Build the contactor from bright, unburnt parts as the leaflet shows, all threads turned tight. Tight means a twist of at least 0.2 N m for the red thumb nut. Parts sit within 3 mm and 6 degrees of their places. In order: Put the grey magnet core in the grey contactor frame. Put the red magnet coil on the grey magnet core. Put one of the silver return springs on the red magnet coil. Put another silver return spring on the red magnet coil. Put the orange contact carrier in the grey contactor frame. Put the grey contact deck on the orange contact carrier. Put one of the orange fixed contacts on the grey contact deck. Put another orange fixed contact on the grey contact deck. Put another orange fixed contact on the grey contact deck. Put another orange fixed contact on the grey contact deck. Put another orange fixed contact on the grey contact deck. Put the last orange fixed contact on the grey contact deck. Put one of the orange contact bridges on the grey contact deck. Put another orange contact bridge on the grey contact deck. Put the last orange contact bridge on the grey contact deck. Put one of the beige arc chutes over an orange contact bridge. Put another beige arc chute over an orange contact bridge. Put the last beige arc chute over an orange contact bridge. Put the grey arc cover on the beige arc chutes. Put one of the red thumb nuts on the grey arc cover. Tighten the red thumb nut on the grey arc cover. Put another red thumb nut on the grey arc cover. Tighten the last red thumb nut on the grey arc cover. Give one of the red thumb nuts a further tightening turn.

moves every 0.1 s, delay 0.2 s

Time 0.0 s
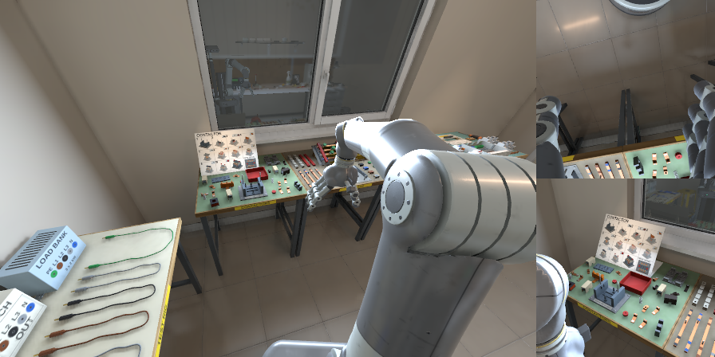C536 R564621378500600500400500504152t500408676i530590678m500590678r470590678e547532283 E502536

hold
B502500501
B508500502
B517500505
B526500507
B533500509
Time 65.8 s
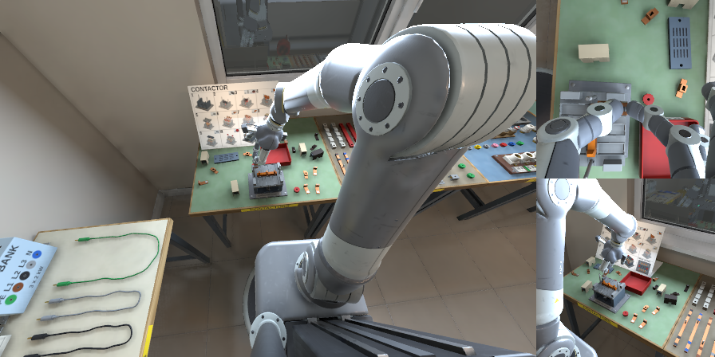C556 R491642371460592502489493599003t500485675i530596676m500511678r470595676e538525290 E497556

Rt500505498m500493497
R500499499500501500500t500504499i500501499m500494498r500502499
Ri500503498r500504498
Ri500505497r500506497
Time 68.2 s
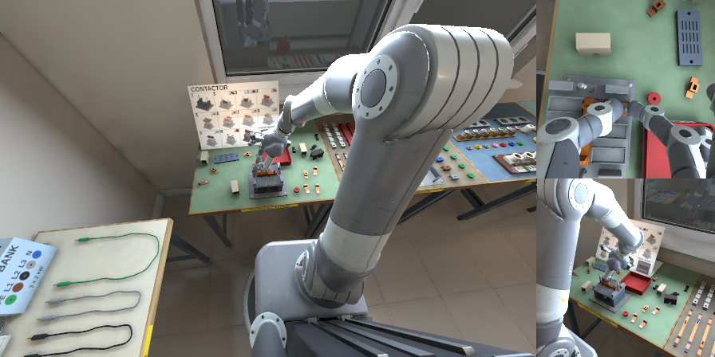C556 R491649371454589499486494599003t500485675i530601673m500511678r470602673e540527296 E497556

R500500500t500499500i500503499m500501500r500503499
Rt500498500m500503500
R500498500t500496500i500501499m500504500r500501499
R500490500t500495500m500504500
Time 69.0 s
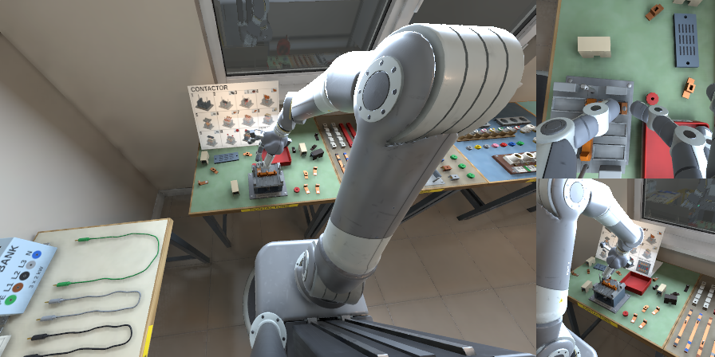C556 R491643371455589500489494599014t500480675i530604672m500517678r470604672e538525289 E497556

R463494493500520496500t500498500i500511492r500511492
R463502494500520496500t500499500i500507494r500507494
R466504494500519497500i500505496
R469505494500518497500r500502498
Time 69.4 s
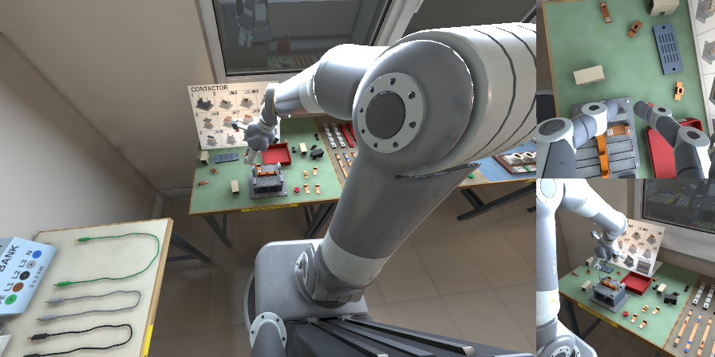C556 R476636369462592511516495599019t500478676i530621660m500520679r470622659e534523281 E497556

R470506495499517497500i500501499
R468506495499517498500
R468507495499517498500
R469506495499517498500
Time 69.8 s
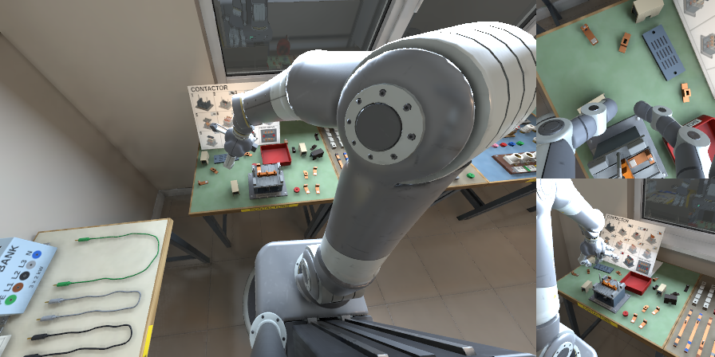C556 R462639367471594520542494591019t500478676i530624657m500520679r470624657e530523283 E497556

R467507495498518497500
R464507494498520497500
R462509494498522497500
R458512494497524497500
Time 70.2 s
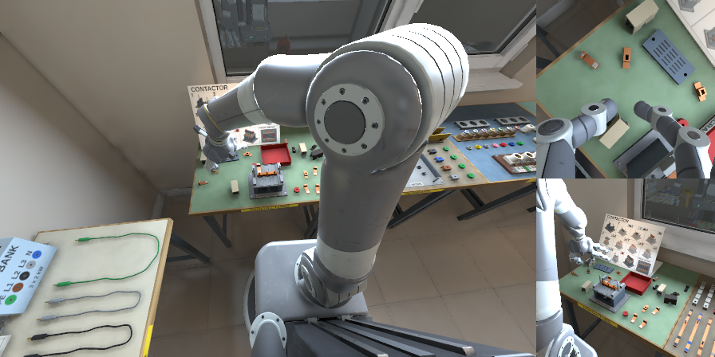C556 R448642364481595524565494576020t500478676i530624657m500520679r470624657e521526289 E497556

R454517494496526498500
R458525494496526498500
R467530495497524498500e461524519
R481528497499515499500
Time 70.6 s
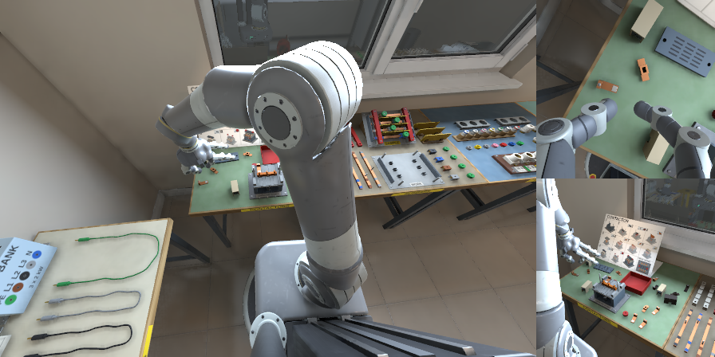C556 R429648362494597523588494547020t500478676i530625657m500520679r470624657e502535298 E497556

R494522499500506500500
R500511499
R501503501500500501500
hold
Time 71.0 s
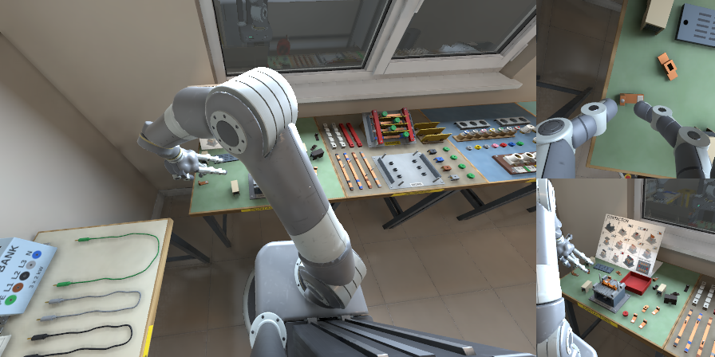C556 R422660361500598522595493529020t500478676i530624657m500520679r470624657e494540303 E497556

hold
R500504499
R500509499
R500513500500499500500
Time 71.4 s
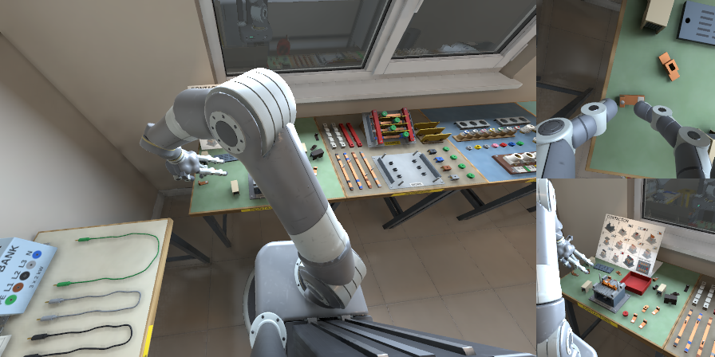C556 R422660361500598522595494529020t500478676i530624657m500520679r470624657e494541303 E497556

R500515500t500504500m500495500
R500514499t500505500m500494500
R500512499t500505500m500494500
Rt500505500m500494500
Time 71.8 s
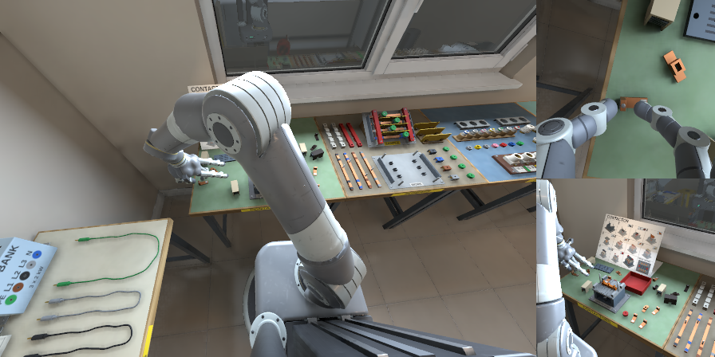C556 R422666361500598521595494530016t500479676i530624657m500519679r470624657e492543304 E497556

R500502500t500505500m500494500
Rt500505500m500494500
Rt500501499m500496498
Rt500505498i500497503m500491496r500497503
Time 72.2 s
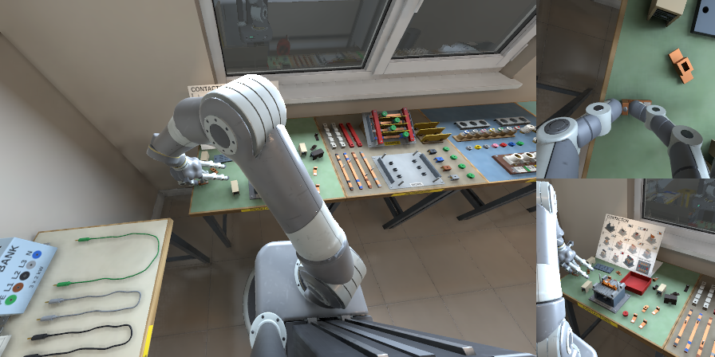C556 R422669360500598522595494530005t500484676i530624657m500513679r470624657e491543305 E497556

Rt500508496i500493506m500486493r500493506
R500498500t500510496i500493506m500485493r500493506
R500493500t500510496i500492506m500485493r500492506
R501485500500499501500i500492506r500492506
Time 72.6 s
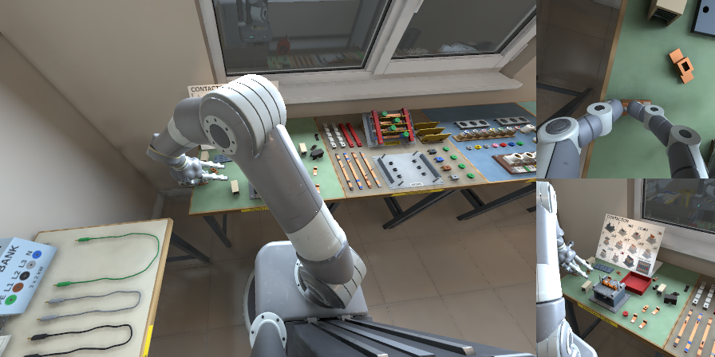C556 R422669360500598521595494530003t500485676i530619662m500511678r470619661e492543305 E497556

R507473499500493500500i500492506r500492506
R516463497500486500500i500492505r500492505
R529461495500480500500i500492505r500492505
R539465493499476500500i500492505r500492505
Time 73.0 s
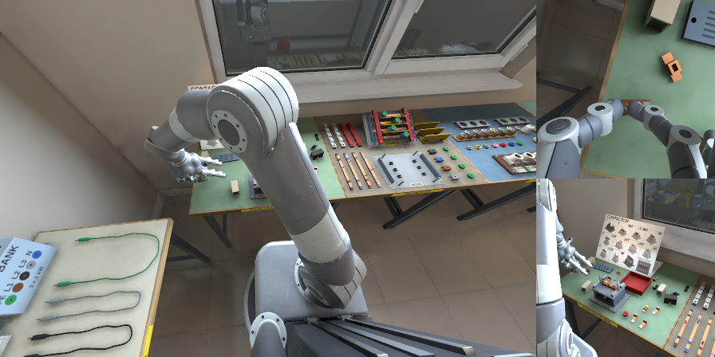C556 R425657360497598522591494541003t500485676i530610668m500511678r470610668e499537301 E497556

R546472492499475500500i500492505r500492505
R548477492500475500500r500492504
R547480492499476499500
R545481493499477499500
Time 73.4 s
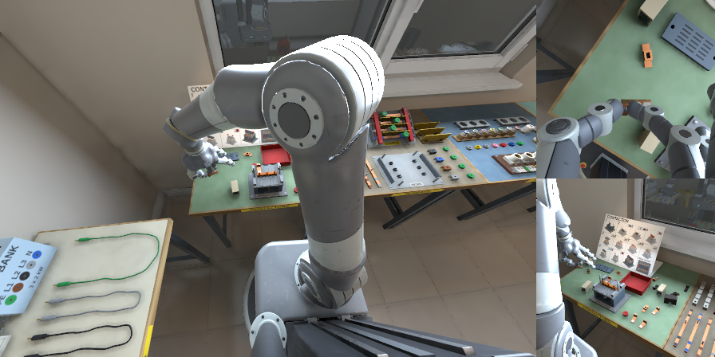C556 R444644356488597519570494572003t500485676i530601674m500511678r470601674e519527290 E497556

R543483493499477499500r500496501
R542483492499478499500
R541483493499479500500
R541483494499479500500
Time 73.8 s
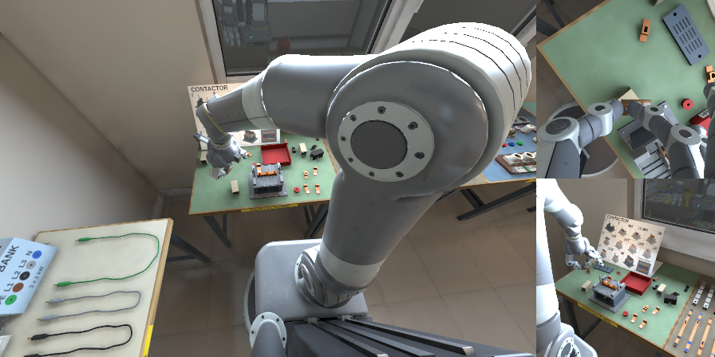C556 R463636353483598514540494591003t500485676i530600675m500511678r470595676e530522275 E497556

R542484493499478499500
R546492493499476499500
R547504493499476499500
R536523494499482499500
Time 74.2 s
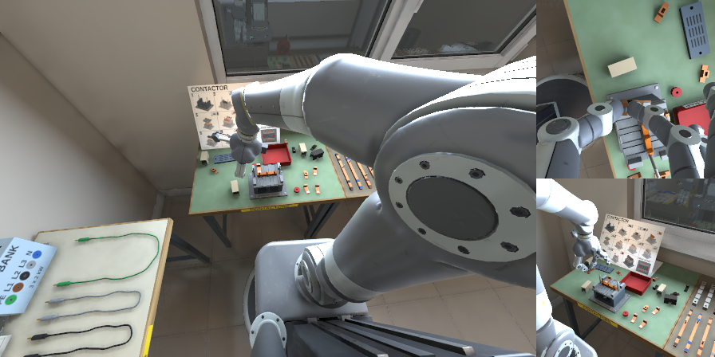C556 R483630349479598508507494600003t500485676i530600675m500511678r470594676e535521263 E497556

R522539497499490499500
R510538499500495499500
R503528500
R501514499
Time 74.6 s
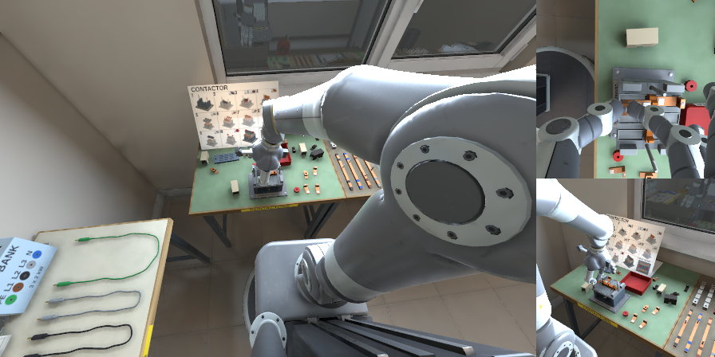C556 R494644347479598503488494599003t500485676i530600675m500511678r470594676e535521267 E497556

hold
R500500500
hold
hold
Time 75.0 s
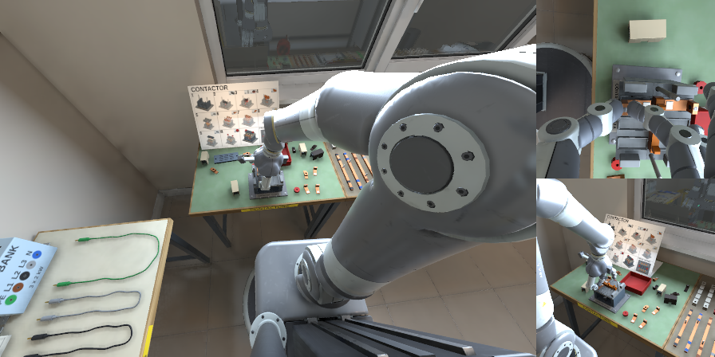C556 R494647347479598503488494599003t500485676i530600675m500511678r470594676e534521270 E497556

R499500500500501500500
R499501500500502501500
R499502500
R500503500
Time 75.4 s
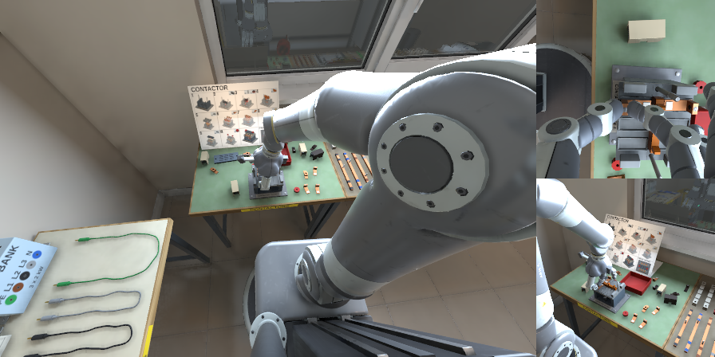C556 R493648347479598504489494599003t500485676i530600675m500511678r470594676e534521270 E497556

R500503500
R500503500
hold
hold
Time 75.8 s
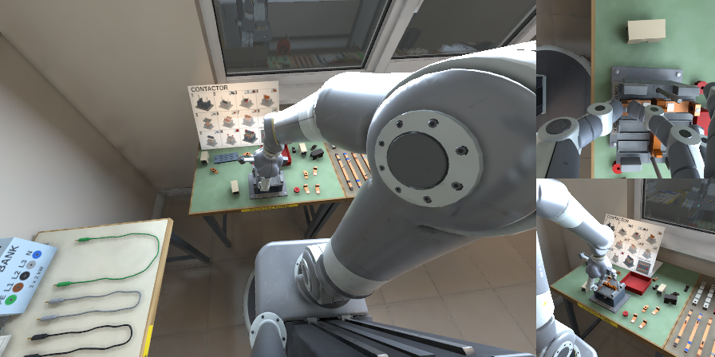C556 R493649347478598504490494599003t500485676i530600675m500511678r470594676e534521271 E497556

hold
Rt500505498m500492497
R500499500t500501500m500499500
Rt500499500m500501500
R500498500t500497500m500502500
